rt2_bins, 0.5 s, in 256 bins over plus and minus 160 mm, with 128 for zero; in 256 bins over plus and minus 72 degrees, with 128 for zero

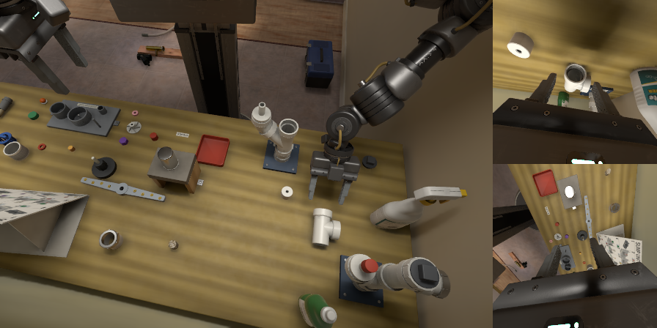R 420 -141 402, 0 0 -100, 98 -18 0, 55. L 510 380 69, 57 -5 -82, 16 98 6, 68. Base. Camera 746 179 723, -45 -2 -89, -4 100 -1

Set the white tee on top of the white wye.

0 128 128 128 128 128 128 126 142 127 108 128 128 128 97 128 128 128
